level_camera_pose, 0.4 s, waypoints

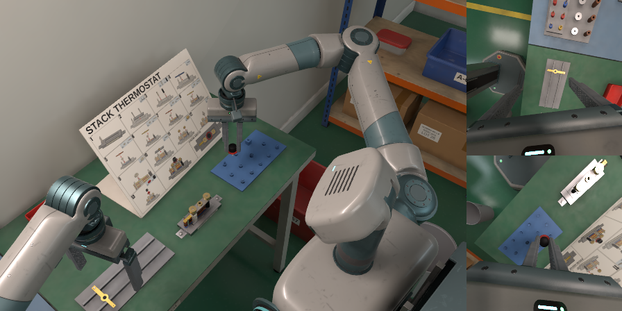R -10 927 870, 0 100 -1, -100 0 1, 23. L -271 855 438, 0 100 0, -94 0 35, 128. Base. Camera 1026, -1 74 67, 100 1 0
R497732467500600499400500501023 L432714360500600500406500535128 B500500500

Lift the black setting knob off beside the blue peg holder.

R509735489500600500429501570013 L432714359500600500406500535128 B500499500
